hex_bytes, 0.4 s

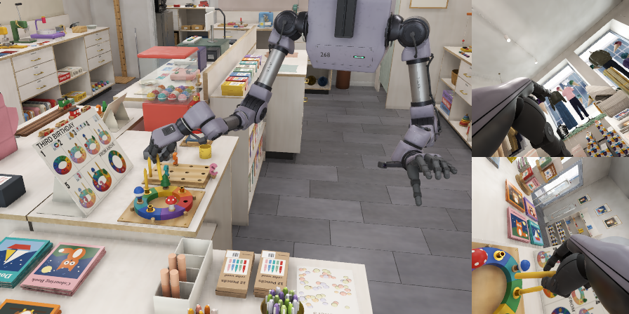R -275 599 1328, -40 88 26, -80 -20 -56, 1, tips 15 34 124, 21 56 125, 5 44 69, -11 41 61, -27 39 56. L 476 510 939, -8 45 -89, 3 89 45, 96, tips 15 12 123, 26 -105 124, 5 -106 125, -16 -106 122, -40 -102 103. Base. Camera 779, 0 41 91, 100 1 0

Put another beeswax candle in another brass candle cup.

ABCA378E66E462B604FFF800800800800800800800800800800800800800800800800800800800800800000800800800800800800800800800800800800800800800800800800
